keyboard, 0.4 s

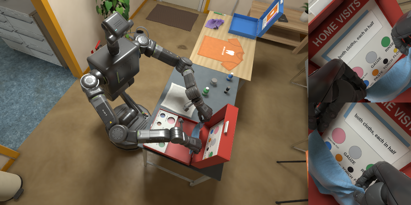R 278 1027 316, 15 99 -2, 98 -15 -14, 0, tips 16 41 122, 20 56 125, 4 56 125, -13 52 122, -28 54 109. L 343 975 466, 11 99 -9, -78 14 62, 0, tips 14 -38 125, 21 -51 126, 4 -48 126, -13 -47 121, -28 -49 110. Base. Camera 1949, 3 85 52, 100 -3 0

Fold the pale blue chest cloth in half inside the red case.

-
